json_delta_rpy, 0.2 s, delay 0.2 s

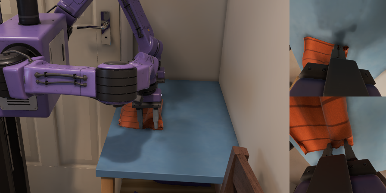R 424 -25 796, 8 -1 -100, 99 -10 8, 40. L 447 190 795, 9 -1 -100, 99 -11 9, 4. Base. Camera 402 -1087 1377, 1 91 -41, 100 0 2

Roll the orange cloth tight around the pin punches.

{"right": {"position": {"x": -6.3, "y": 0.1, "z": 8.4}}, "left": {"grip": 0.02}}
